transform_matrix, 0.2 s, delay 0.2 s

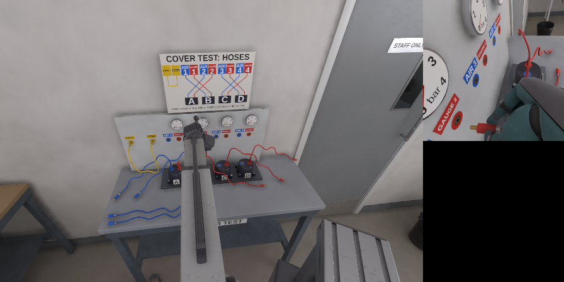R 405 -671 1075, 57 -41 -71, -79 -51 -33, 0, tips 11 39 121, 17 59 122, 7 33 70, -8 29 64, -17 29 64. Base. Head -64 35. Camera -9 90 1696, 35 -74 -58, -90 -43 0
matrix: 0.225 -0.793 0.566 0.405 -0.754 -0.510 -0.414 -0.671 0.617 -0.334 -0.712 1.075; gripper: 0.000; thumb: 0.011 0.039 0.121; index: 0.017 0.059 0.122; middle: 0.007 0.033 0.070; ring: -0.008 0.029 0.064; little: -0.017 0.029 0.064
base: 0.000 0.000 0.000
head: -1.123 0.615

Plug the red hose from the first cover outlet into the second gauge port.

matrix: 0.253 -0.832 0.493 0.407 -0.737 -0.496 -0.459 -0.673 0.627 -0.247 -0.739 1.076; thumb: 0.021 0.073 0.101; index: 0.023 0.027 0.106; ring: -0.008 0.028 0.063; little: -0.015 0.030 0.064
